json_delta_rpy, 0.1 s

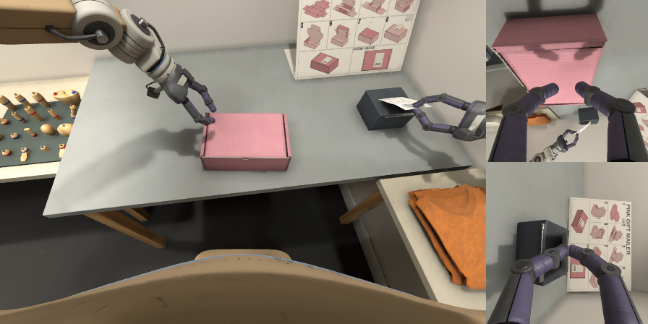R 502 -469 131, 74 56 -37, 42 5 91, 0, tips 0 -5 145, 0 7 146. L 481 82 135, 1 -53 -85, 100 -2 2, 21, tips 0 19 146, 0 -18 146. Base. Head 0 60. Camera 87 -3 565, 50 0 -87, 0 -100 0

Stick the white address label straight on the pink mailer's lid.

{"right": {"position": {"x": -4.1, "y": 20.9, "z": 7.1}, "rotation": {"roll": -0.2, "pitch": 0.0, "yaw": -0.4}}}
